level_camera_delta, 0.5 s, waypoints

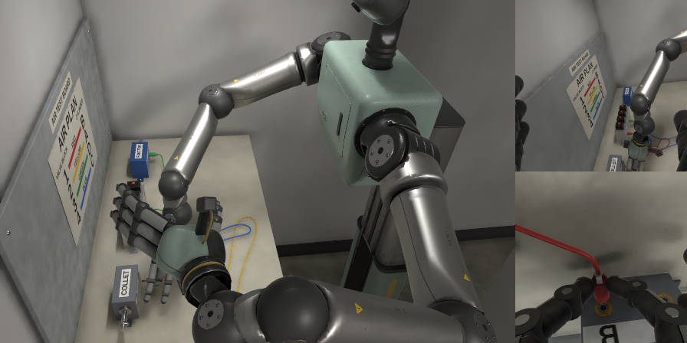R -241 1010 752, -31 94 -16, 21 -10 -97, 9, tips 0 -15 145, 23 77 145, 0 12 147, -23 78 145. L -110 455 468, -42 10 90, 87 34 36, 126, tips 0 76 145, 23 -74 147, 0 -74 147, -23 -74 147. Base. Camera 1939, 3 63 78, 100 -5 0

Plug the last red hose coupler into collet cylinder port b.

R491499499500500500491t500507497i500500500m500491497r500500500 L500500500500500500500 B500500500
